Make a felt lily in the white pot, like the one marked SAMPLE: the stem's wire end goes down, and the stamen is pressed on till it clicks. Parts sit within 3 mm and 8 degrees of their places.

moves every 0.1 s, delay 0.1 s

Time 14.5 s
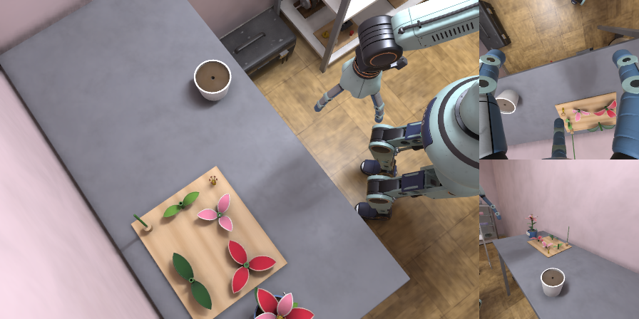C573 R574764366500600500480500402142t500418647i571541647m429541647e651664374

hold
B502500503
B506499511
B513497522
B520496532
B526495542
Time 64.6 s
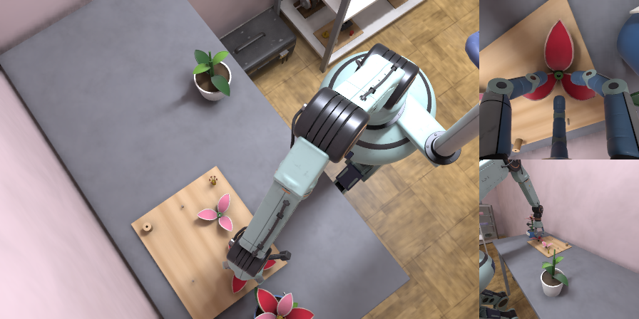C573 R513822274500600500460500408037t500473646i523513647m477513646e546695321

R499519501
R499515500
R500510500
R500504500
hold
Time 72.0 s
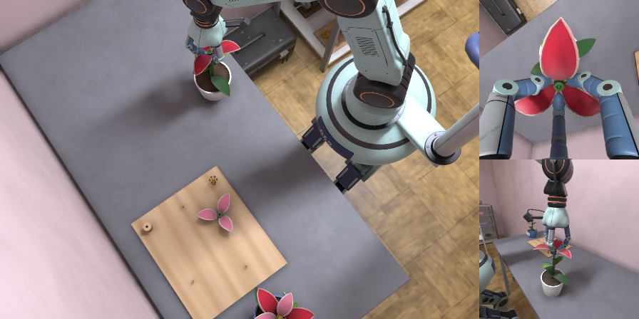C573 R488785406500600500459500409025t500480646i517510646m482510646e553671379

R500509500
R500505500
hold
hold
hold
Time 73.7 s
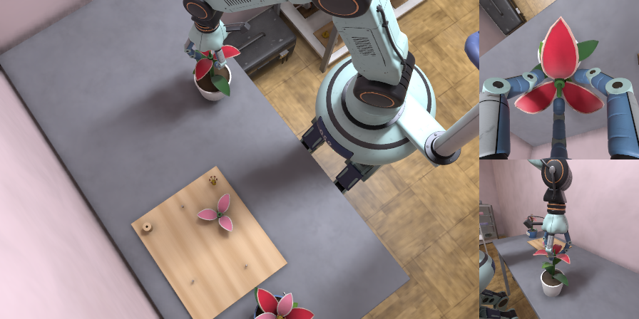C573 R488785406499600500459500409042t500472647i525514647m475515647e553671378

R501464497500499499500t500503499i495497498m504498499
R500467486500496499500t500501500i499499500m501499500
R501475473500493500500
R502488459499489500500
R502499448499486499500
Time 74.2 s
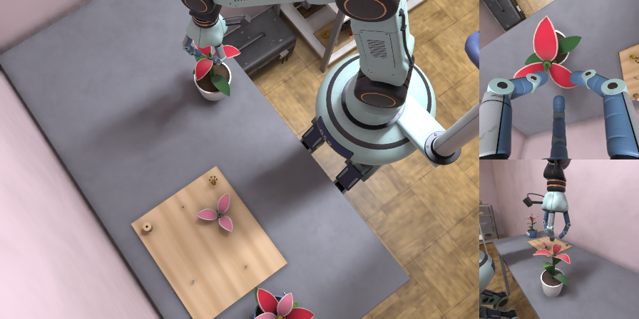C573 R489771392500600500471500404037t500474647i523513647m477513646e563668373

R502509445500484500500
R502517446500484500500
R503521448499484500500
R503524448499484500500
R502525448499484500500
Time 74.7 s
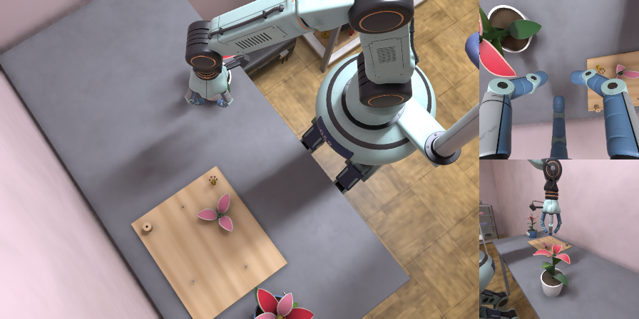C573 R491779366500600501499501400037t500474647i523513647m477513646e562668367

R502526450499484500500
R502528450499484500500
R502528451499484500500
R503529450499484500500
R502529452499484500500
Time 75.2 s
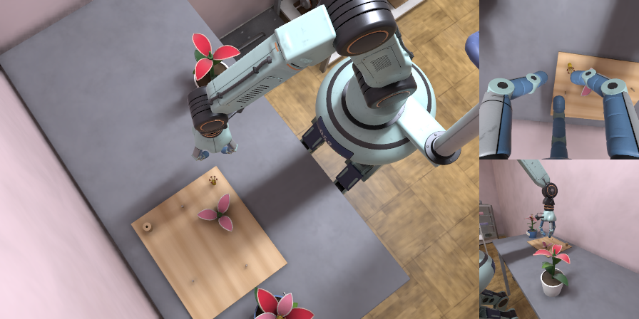C573 R492794339500600501529501404037t500474647i523513647m477513646e553673358

R502531453499484500500
R502533454499484500500
R502534456499484500500
R502535460499486500500
R502533470499491500500
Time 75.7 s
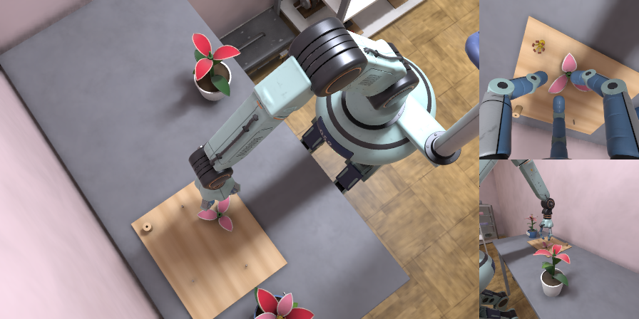C573 R493811315500600501555501417037t500474647i523513647m477513646e542684344

R501528480499495500500
R500520489
R500512496
R500506499
R500503500
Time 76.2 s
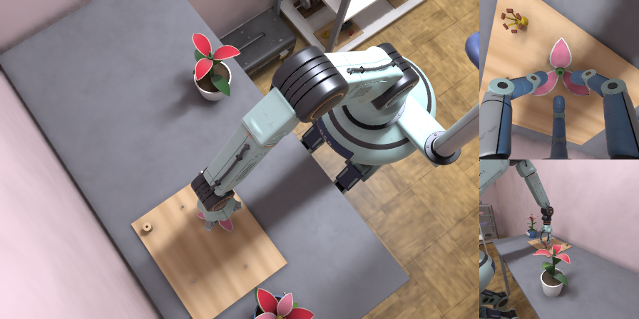C573 R494821309500600501559500419037t500474647i523513647m477513646e537690338

hold
hold
hold
R501506500
R501512499
R501519499
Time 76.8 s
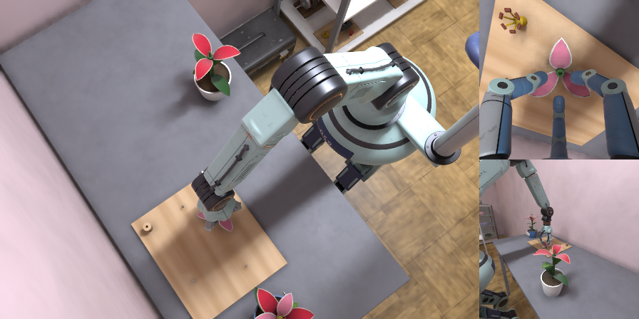C573 R494823309500600500559500419037t500474647i523513647m477513646e536691337

R500522500
R500518500
R500512500499500501500
hold
R500501500500500500500
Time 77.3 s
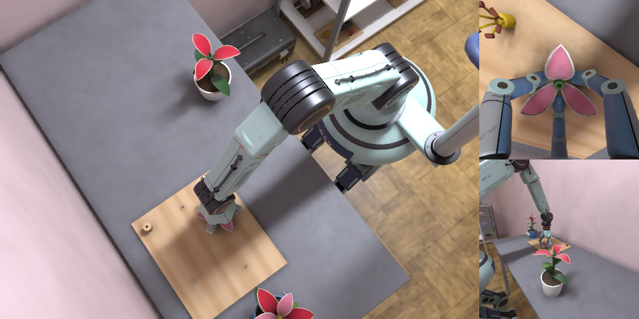C573 R494831308500600500559500419037t500474647i523513647m477513646e533696335

R500500500
hold
Rt500505500i495497500m504498500
hold
Rt500505500i495497500m504498500
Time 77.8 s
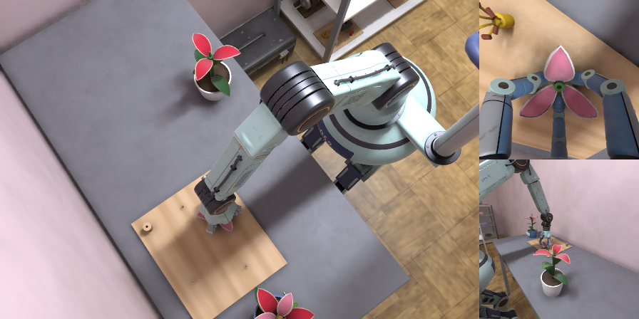C573 R494831308500600500559500419029t500478647i519511647m480512646e533696335

Rt500505500i495497500m504498500
Rt500505500i495497500m504498500
Rt500505500i495497500m504498500
Rt500500499i499499499m504498500
Rt500502499i496498498m502499499
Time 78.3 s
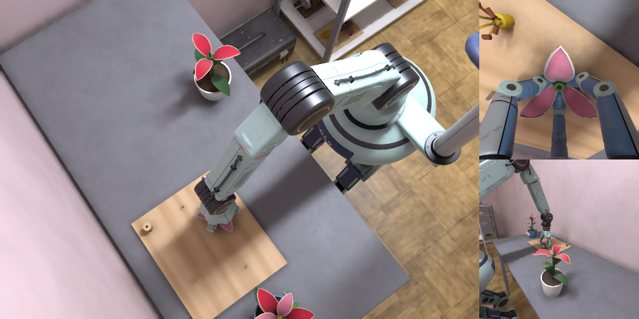C573 R494831308500600500559500419021t500482647i516509648m483510647e533696335

Rt500506498i492495496m506497497
Rt500507498i491495496m506496497
hold
Rm506497497
Rt500505498i494495497m505498498
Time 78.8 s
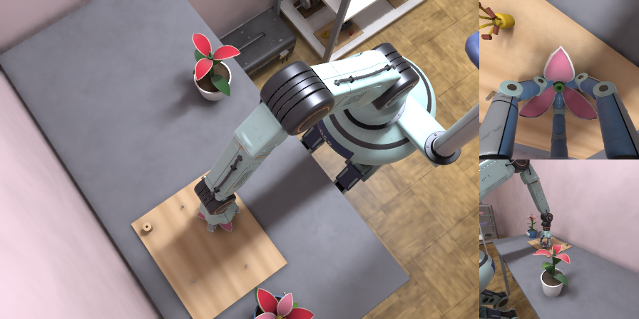C573 R494831308500600500559500419019t500483647i514509647m484509646e533696335

Rt500504498i495496497m504498498
hold
R500499500
R500496500
R500492500
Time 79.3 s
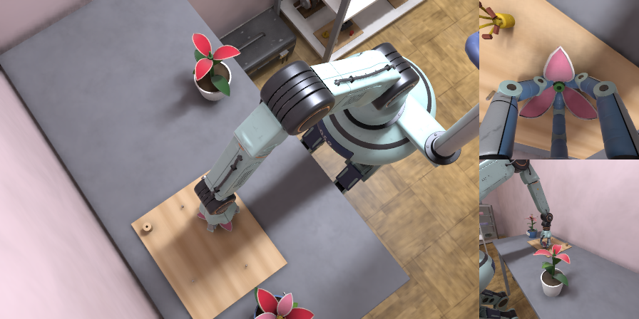C573 R494830308500600500559500419019t500483647i514508647m484509646e533696335

R500484500
R500476501
R500467505
R501462511
R501459521
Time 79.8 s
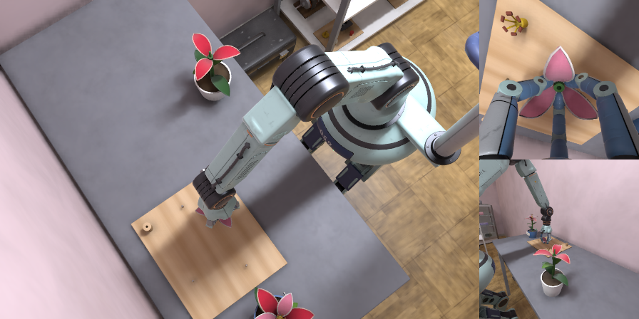C573 R494816311500600500559500419019t500483647i514508647m484509646e540686341

R501461531t500505498i495495497m505498498
R502464539i494494497m505497498
R503468542t500506498m506497498
R502470545
R502473546i493495497
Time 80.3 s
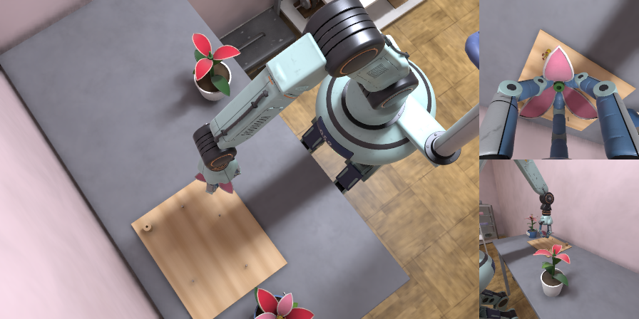C573 R495797332500600499559500419018t500483647i515508647m485509646e553674356

R502474548t500506497
R502476549
R502477550
R502479549
R502479549
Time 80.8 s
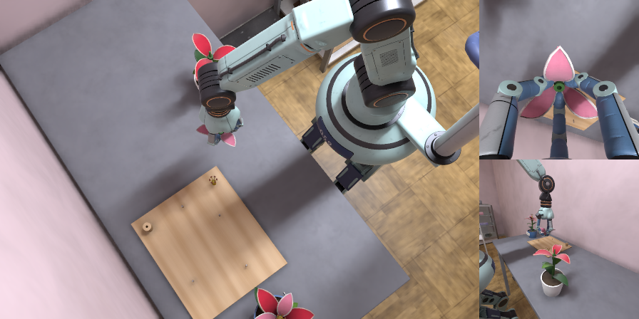C573 R496782361500600499559499419018t500483646i514508647m485509646e564668366

R502479549
R502480551
R502481551
R502482550
R502486546t500505498m505496497
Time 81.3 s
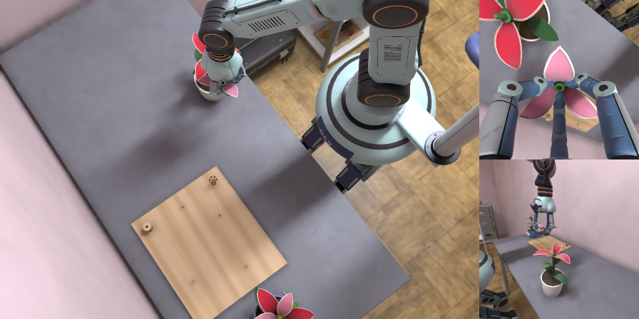C573 R498773385500600499559499419018t500483646i514508647m485509646e570666370

R502490539
R501493532
R500497521
R500499512t500505498i494495497m503497498
R500499505t500504499i496496498m502498499
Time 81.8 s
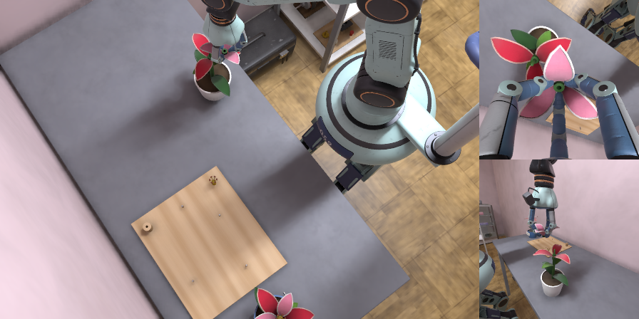C573 R498769400500600499559499419018t500483646i514508647m485509646e569666372

R500500502
R500500501501500500500t500504498
hold
hold
hold
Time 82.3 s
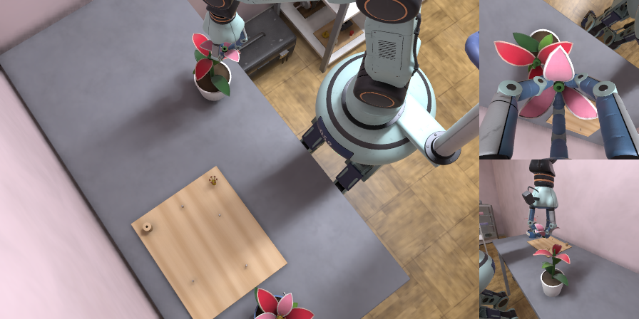C573 R498769401500600500559500419019t500483646i514508647m484509646e569666372

R494502503
R487505507
R480511511500501500500
R476515514
R482517510500501501500
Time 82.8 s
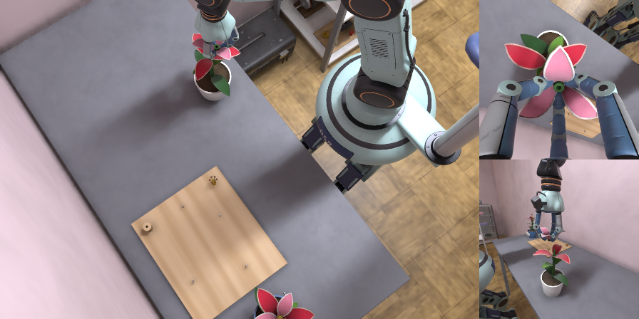C573 R490773405501600500558500419019t500483646i514508647m484509646e560669376

R492516504
R498512501
R500509500
R500507500t500505498
R500505500
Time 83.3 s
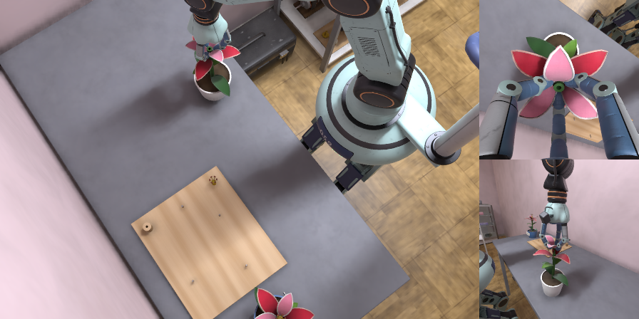C573 R488780406500600500558500418019t500483646i514508647m484509646e555670378

hold
R500501500
hold
hold
R500506500
R501511499
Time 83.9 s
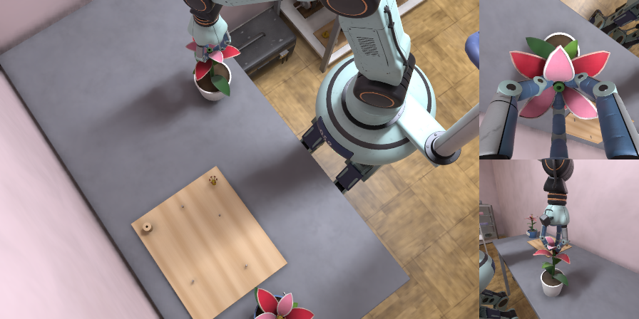C573 R488781406499600500558500418019t500483646i514508647m484509646e555671378

R500511499
R500508500
R500504500
hold
Ri495495497m504498498
Rt500505498
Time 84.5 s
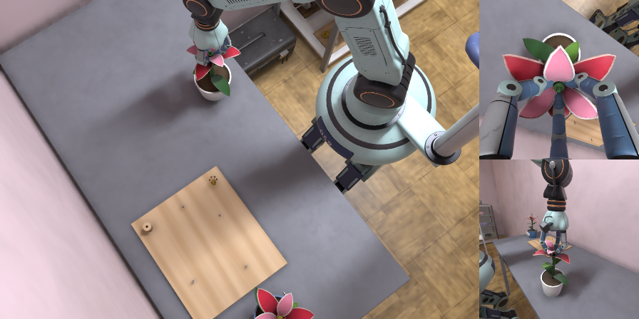C573 R488785406499600500558500418018t500483646i514508647m484509646e553671378

Rt500506498i494494497m505497498
Rt500504499i495496498m504498499
Rt500501499i498499499m501499499
R500500500t500499500i501501500m499501500
R500499500t500496500i503502500m497502500
Rt500495500i505503500m495503500
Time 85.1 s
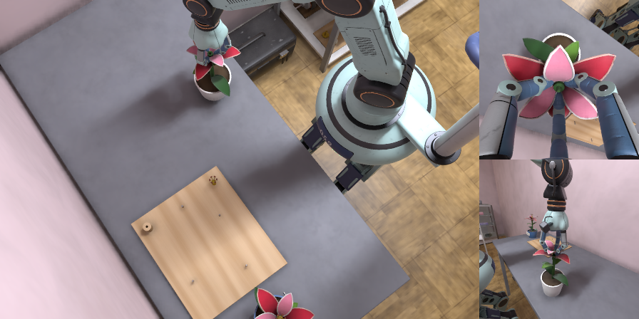C573 R488784406499600500558500418020t500482646i515509647m484509646e553671378

R500499500t500487500i513507500m488507501
R500498500t500486500i514508500m487508501
R500498501t500486501i514508500m487508501
R500499501t500489501i511507500m489507501
R500499500t500493501i506504501m494504501
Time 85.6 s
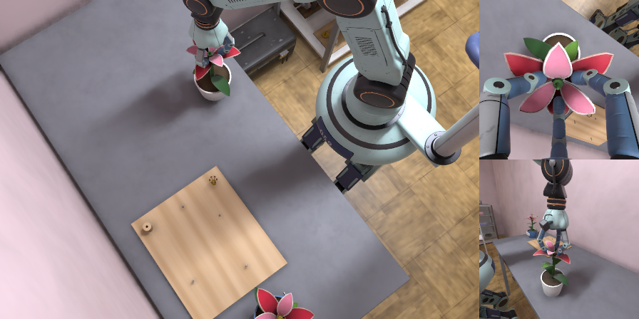C573 R488783406499600500558500418044t500470645i526515645m474515645e554671378

R500499500t500502500i496498500m503498500
Rt500507499i491495499m509495499
hold
hold
Rt500497502i503502502m497501502
